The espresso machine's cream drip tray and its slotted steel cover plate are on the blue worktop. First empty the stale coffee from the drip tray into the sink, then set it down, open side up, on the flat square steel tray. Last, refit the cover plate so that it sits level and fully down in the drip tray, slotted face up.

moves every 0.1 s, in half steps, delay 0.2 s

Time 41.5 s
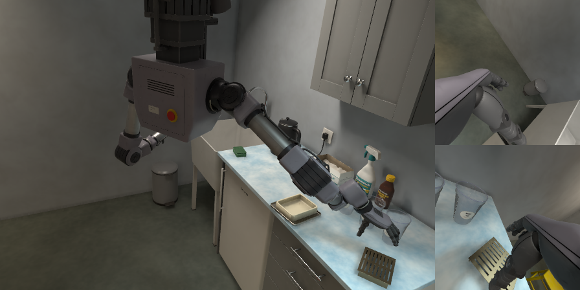C525 R661696477510599498592490462096t515488623i526606624m505606626r484606622l460602603e571614446 L438676663538557572584446498096t515512623i526395624m505394625r484394622l460398603e407660559

R511570483504514505500
R502560496
R499538502
hold
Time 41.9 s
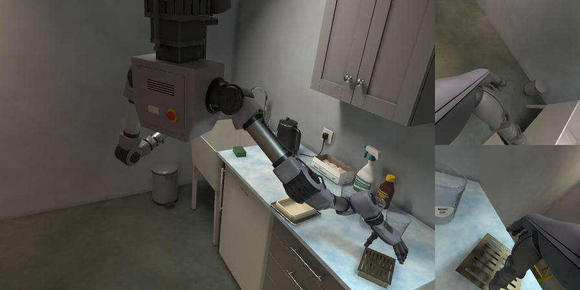C525 R665708472506600502587496450096t515488623i526606624m505606626r484606622l460602603e568630457 L438676663538557572584446498096t515512623i526395624m505394625r484394622l460398603e407660559

hold
hold
Rt500497499i501509496m500511498r499509497l499505497
Rt499487495i501508497m500515496r499515494
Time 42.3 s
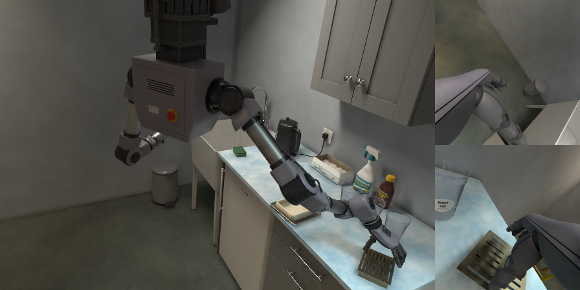C525 R665709472507600501587495451096t515488623i526606624m505606626r484606622l460602603e567631459 L438676663538557572584446498096t515512623i526395624m505394625r484394622l460398603e407660559

Rt499485493i501507497m500513496r499514494l499504497
Ri501507496m500510497r499509496l499504497
Ri501508496l499504497
Rm500504499r500501499
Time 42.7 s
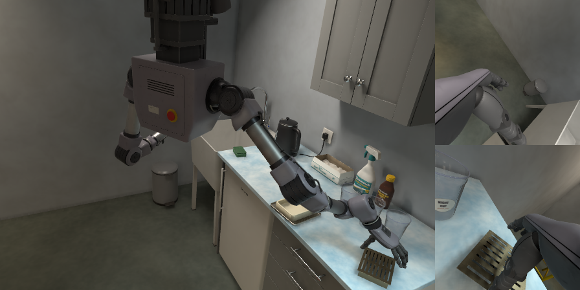C525 R665709472507600501587495451096t513473616i527615620m505624621r482623616l459607600e567631459 L438676663538557572584446498096t515512623i526395624m505394625r484394622l460398603e407660559

Ri501506497l499504497
Ri500504498l499504497
Rl499504496
Rl499504496
